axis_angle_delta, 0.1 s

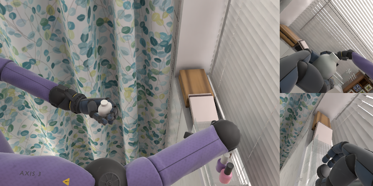R 587 -530 75, 0 0 -100, 95 31 0, 36, tips 16 14 105, 26 66 106, 7 66 106. L 418 -272 142, -38 -93 0, -93 38 -1, 2, tips 17 -28 103, 26 -45 104, 7 -45 104. Camera 101 -669 752, 53 46 -71, 65 -76 0

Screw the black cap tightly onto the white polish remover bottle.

right position: 0.0 0.0 0.0; rotation: -0.57 0.82 -0.04 0.1; gripper: 3.6; thumb: 0.0 0.0 0.0; index: 0.0 0.0 0.0; middle: 0.0 0.0 0.0
left position: 0.0 0.0 0.0; gripper: 0.0; thumb: 0.3 -2.9 -1.3; index: 0.0 1.4 -0.7; middle: 0.0 0.5 -0.1
